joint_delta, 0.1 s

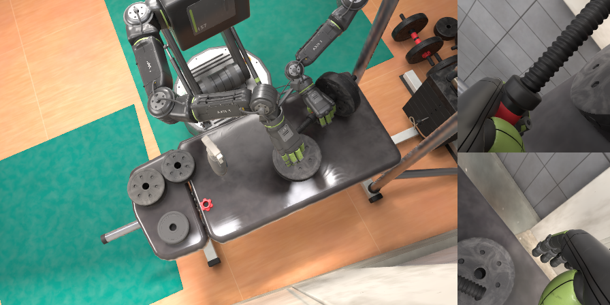R joints 91 13 -72 72 64 -85 42, 598 -12 204, -11 -3 -99, 96 24 -11, 86, tips 15 -4 125, 21 97 125, 4 97 125, -12 98 121, -28 98 106. L joints 79 42 -109 114 -3 -78 104, 562 172 44, 53 11 -84, -84 -7 -54, 17, tips 9 -6 126, 20 -38 69, 6 -37 70, -9 -27 68, -18 -27 73. Torso joints 214. Base. Camera 892 -251 1268, -32 6 -95, 47 88 -10

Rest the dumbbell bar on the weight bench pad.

R500500500501500500500501t500500500i500500500m500500500r500500500l499501500 L504499501502508496492501t500500500i500499493m500499498r500500498l502498495 B500500500
